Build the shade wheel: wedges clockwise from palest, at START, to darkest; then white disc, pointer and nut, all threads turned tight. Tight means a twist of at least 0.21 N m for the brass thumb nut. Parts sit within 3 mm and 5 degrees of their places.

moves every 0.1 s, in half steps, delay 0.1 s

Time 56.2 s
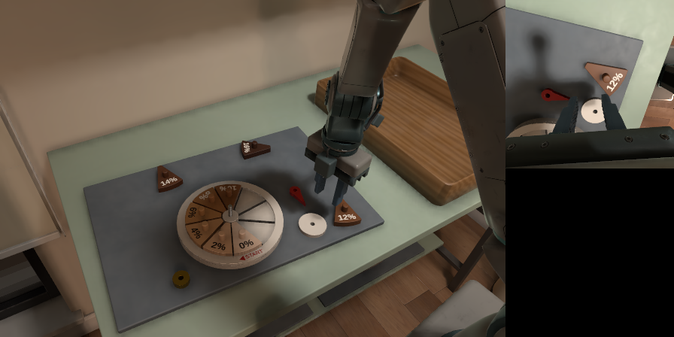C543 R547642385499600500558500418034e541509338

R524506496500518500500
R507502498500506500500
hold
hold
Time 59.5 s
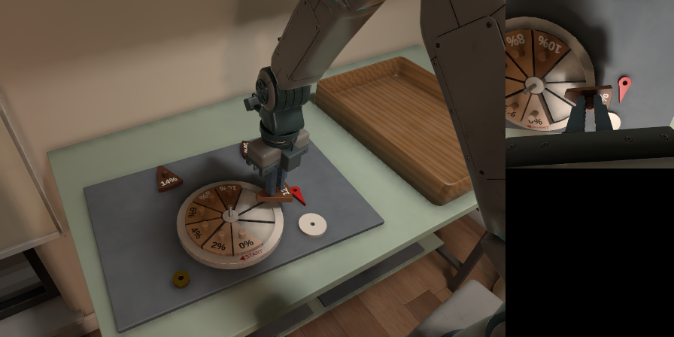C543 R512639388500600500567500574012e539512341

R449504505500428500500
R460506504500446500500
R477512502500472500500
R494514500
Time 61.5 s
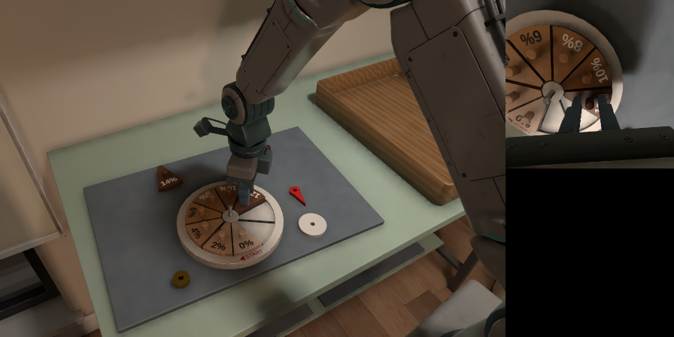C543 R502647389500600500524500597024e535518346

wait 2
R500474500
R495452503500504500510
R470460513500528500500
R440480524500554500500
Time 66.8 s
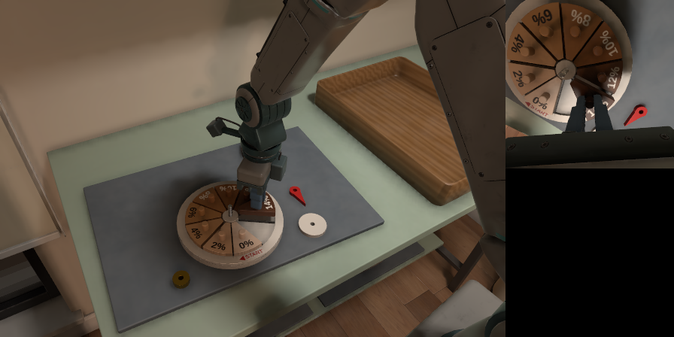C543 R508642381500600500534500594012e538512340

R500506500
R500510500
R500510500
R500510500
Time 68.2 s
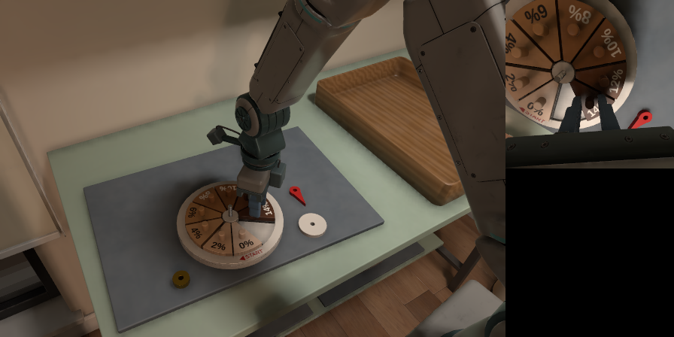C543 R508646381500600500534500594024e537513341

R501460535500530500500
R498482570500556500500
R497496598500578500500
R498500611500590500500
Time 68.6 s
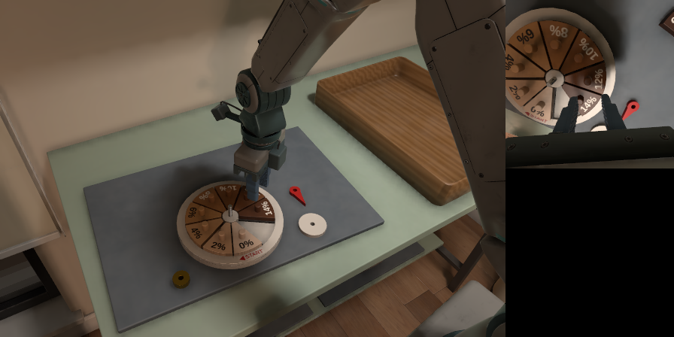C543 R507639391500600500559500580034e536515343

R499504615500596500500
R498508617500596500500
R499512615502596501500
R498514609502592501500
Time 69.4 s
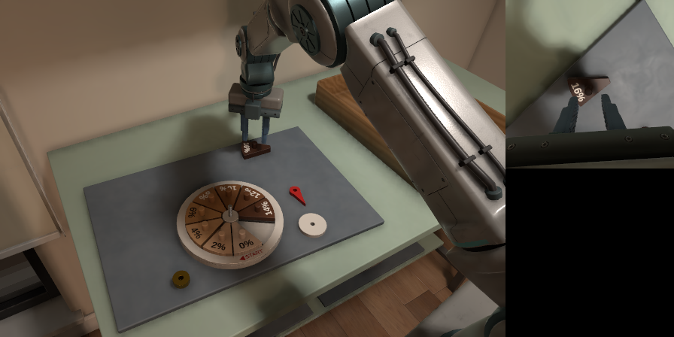C543 R506643432500600499597500476034e527540359

hold
hold
R502518501
R502532501
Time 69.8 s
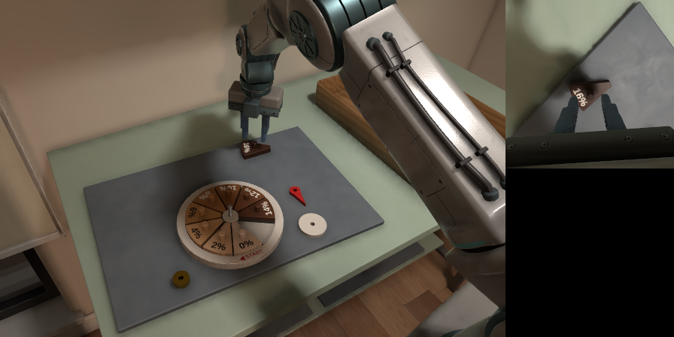C543 R506643433500600500597500475034e527541359

R500532500
R500520500
R500510500
hold
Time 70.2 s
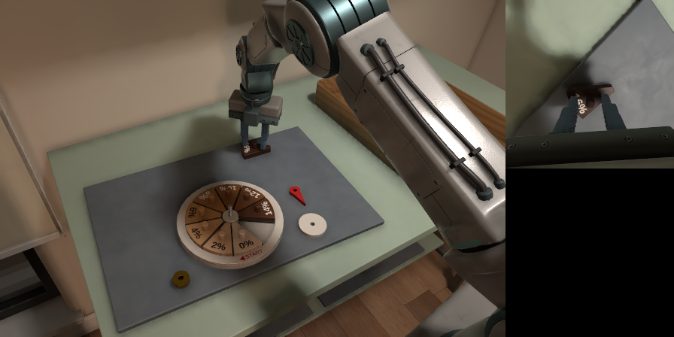C543 R506649433500600500597500475034e526543361

hold
R501498498500500500466
hold
hold
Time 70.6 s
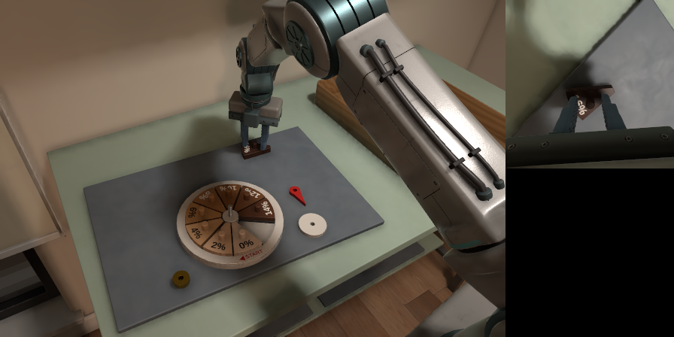C543 R506649432500600500597500475017e526543361

hold
hold
hold
R500478500
R501460496500496500500
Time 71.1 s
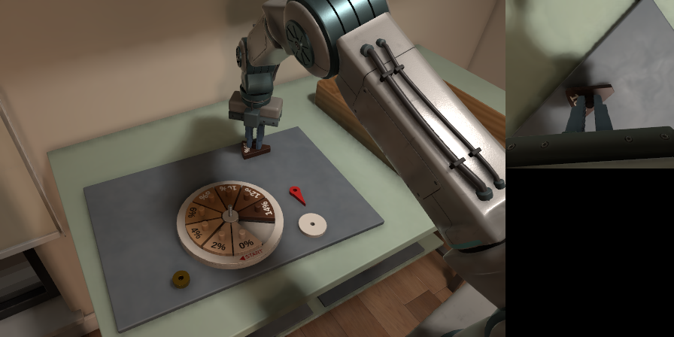C543 R506648432500600500597500475012e526542360

R502460476500472500500
R500474452498444499500
R500478436498422499500
R500478428500410500500
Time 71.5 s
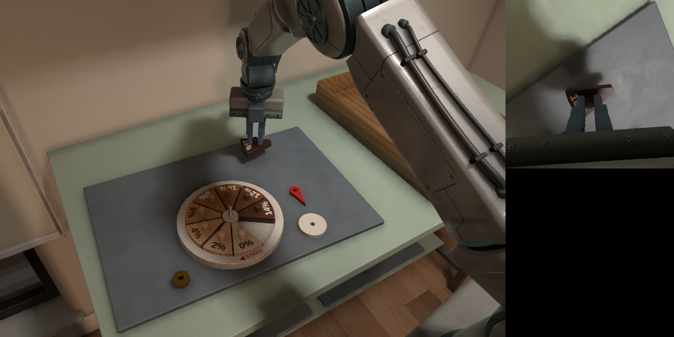C543 R506641424500600500599500512012e530532355

R502478422500406500500
R500480421498404499500
R500482421498404499500
R500484421500404500500
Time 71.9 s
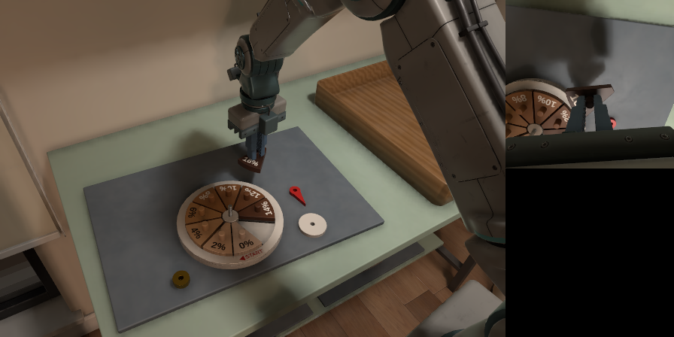C543 R506637407500600500567500574012e537519348

R500486419500404500500
R502490420498404499500
R500494421498404499500
R500498421500404500500
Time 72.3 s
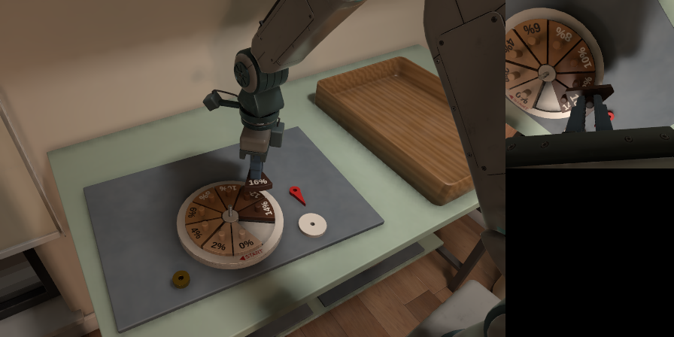C543 R507634389500600500501500600012e543511342

R500508419500406500500e514478477
R501516424500408500500
R499524442498422499500
R500528461498442499500
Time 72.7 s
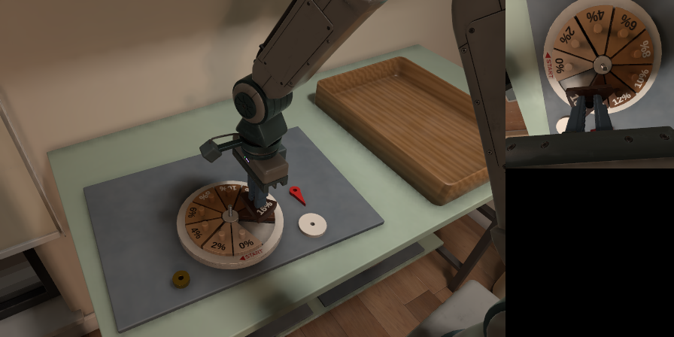C543 R507637374500600500439500579012e546508339

R501526480500468500500
R500518494
R501510498
hold
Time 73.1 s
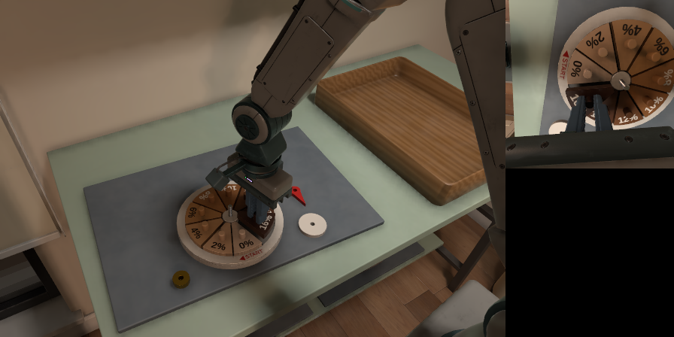C543 R507642371500600500428500570012e545509341

hold
hold
R500502500
R500504500
R502508501
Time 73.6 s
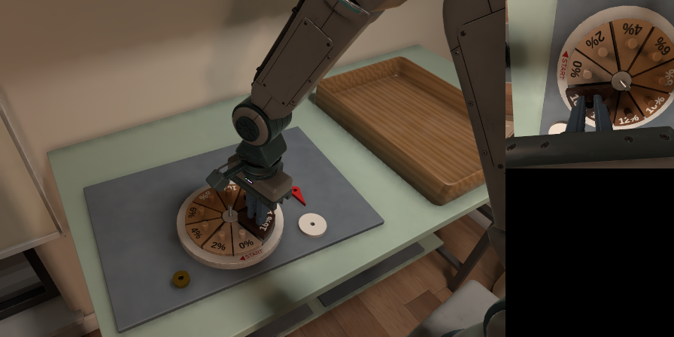C543 R507642371500600500429500570012e545510341

R502510501
R500510500
R500510500
R500510500
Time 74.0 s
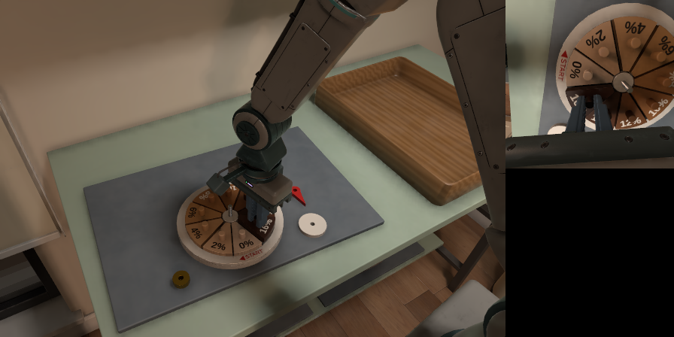C543 R507645371500600500429500570012e544511343

R500510500
R500508500500500500512
R500504500
hold
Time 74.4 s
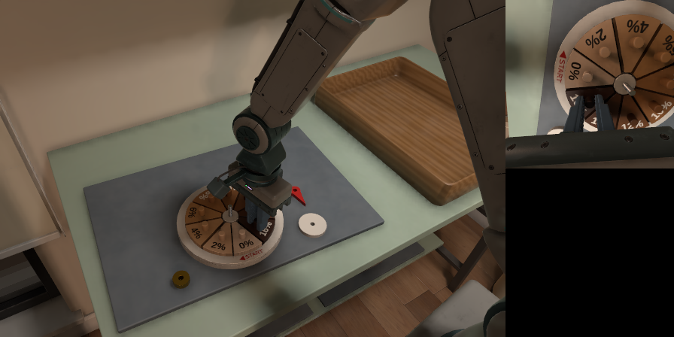C543 R507646371500600500429500570024e543512343

hold
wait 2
R500474500
R504452501500502500540
R528460503500520500540
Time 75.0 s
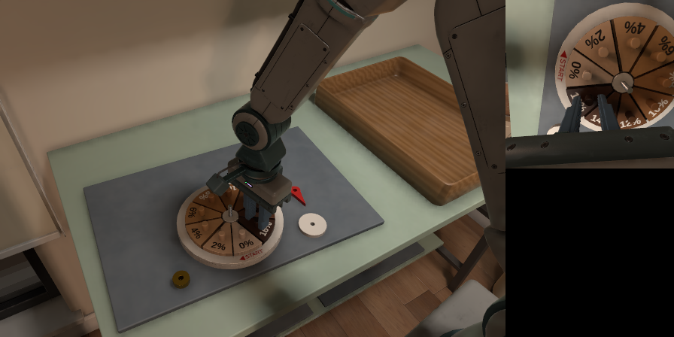C543 R507641371500600500429500570034e545509341

R552484507498540499540
R569500512500556500500
R581508513500564500500
R583514514500568500500
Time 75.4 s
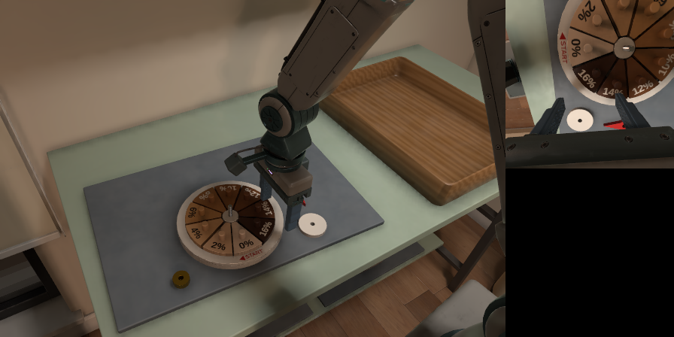C543 R521640373500600500460500592074e551506339

R579520515500566500500
R560522509500550500500
R538516504500530500500
R518508503501514498500
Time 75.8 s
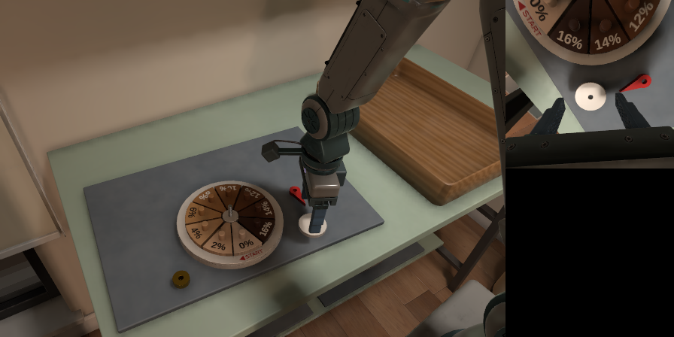C543 R534644376499600500497500600074e554506342

hold
hold
R500500500
R500504500
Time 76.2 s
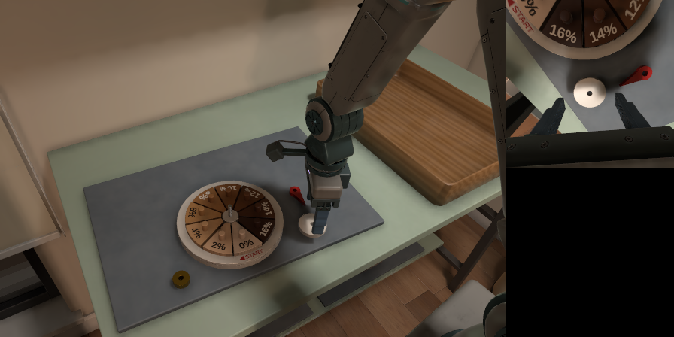C543 R535644376500600500499500600074e553507342

R500524500
R498542499
R500542500
R500528500
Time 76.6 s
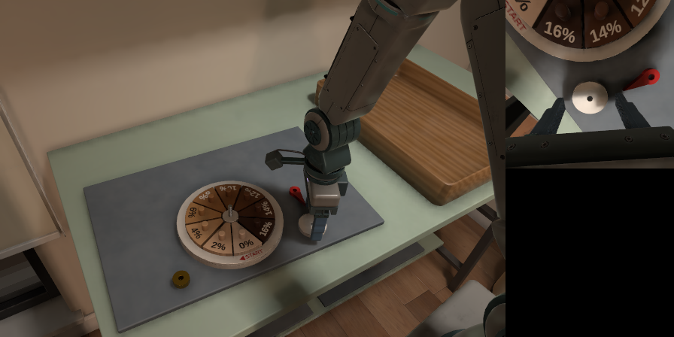C543 R535651376500600500499500600074e551511346

R500514500
hold
hold
R500498500500500500470
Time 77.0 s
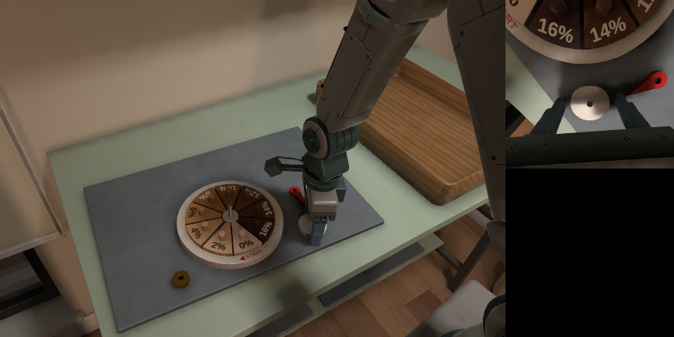C543 R535653376500600500499500600074e550512348

hold
hold
hold
hold
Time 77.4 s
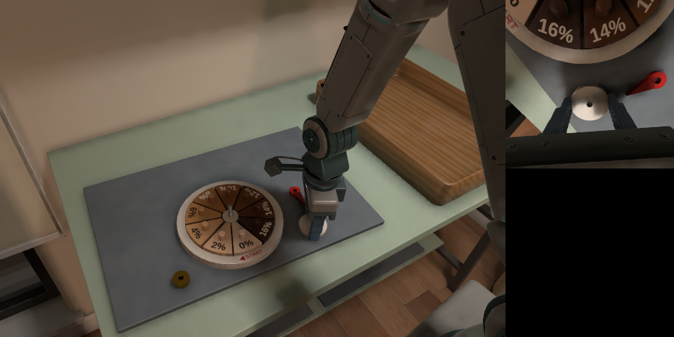C543 R535653376500600500499500600051e550512348

hold
R502478501
R496458501
R467456500
R432464501
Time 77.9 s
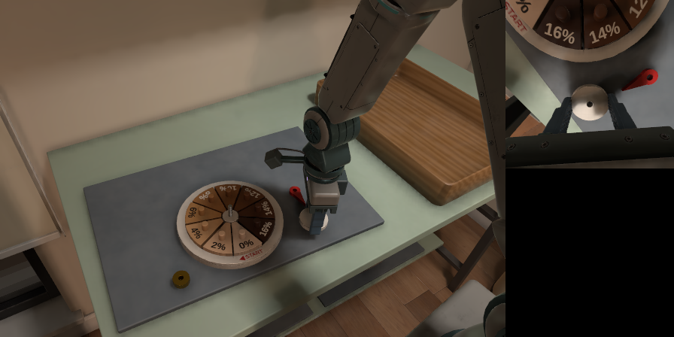C543 R532646376500600500499500600051e551508343

R404466504
R392464503
R387466504
R390470502
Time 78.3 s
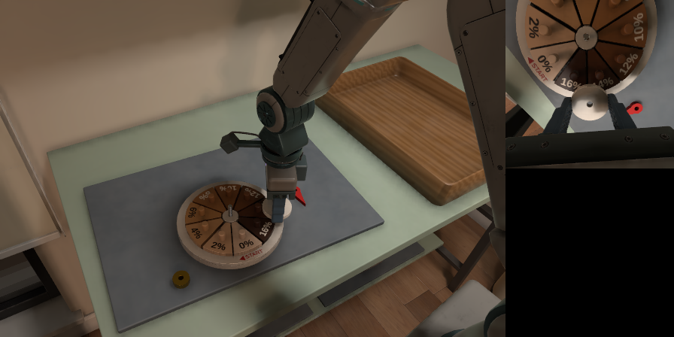C543 R510639377501600500499500600051e542508337

R406482502
R427492502
R460504502499500502500
R487512503
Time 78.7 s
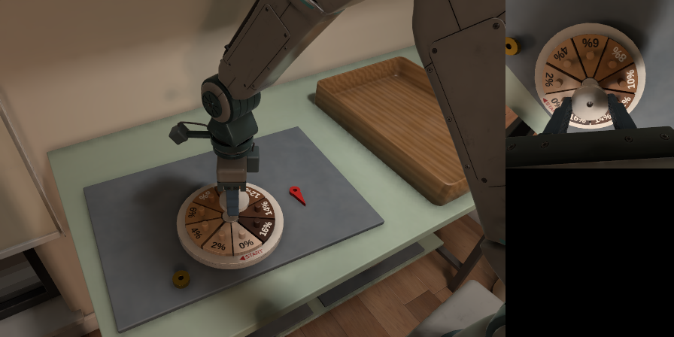C543 R494637377501600500499500600051e535511337

R501510502
hold
R501500498
hold
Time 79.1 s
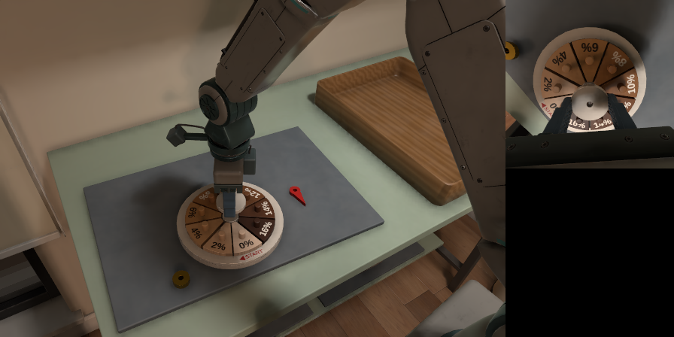C543 R494638377500600500499500600051e535512337

hold
R498500501
R496502501
R498506499
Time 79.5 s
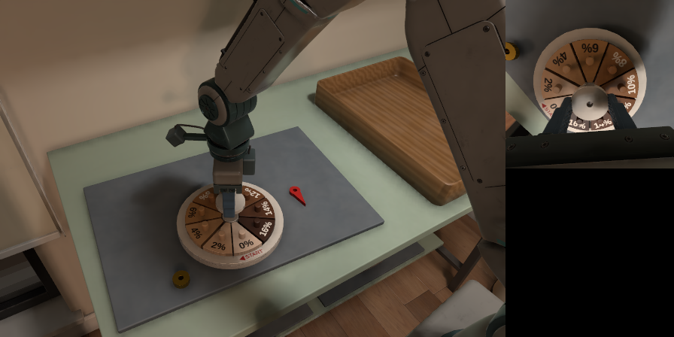C543 R494638377500600500499500600051e534512338

R500510500
R500512500
R500512500
R500510500
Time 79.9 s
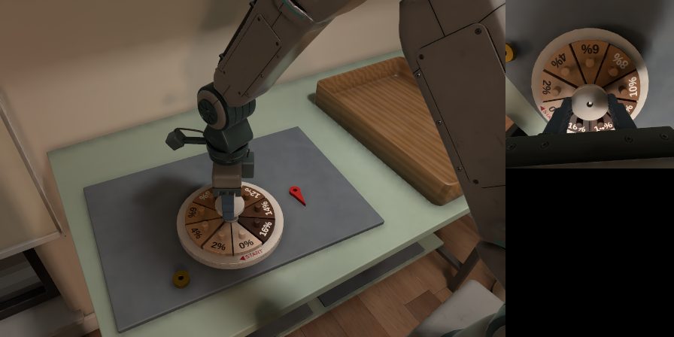C543 R494641377500600500499500600051e533513338

R500510500
R500510500
R500512500
R501510498
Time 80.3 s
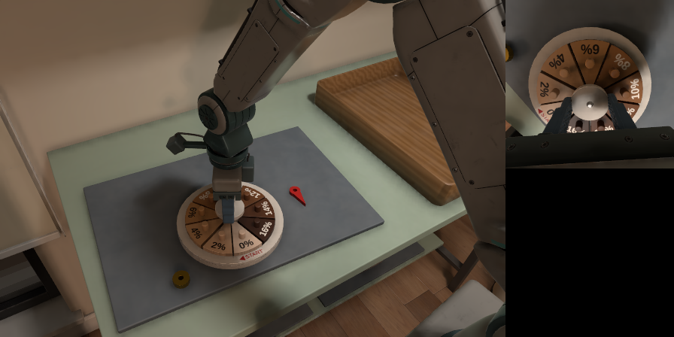C543 R494643377500600500499500600051e532515340

R500510500
R500510500
R500512500
R500512500
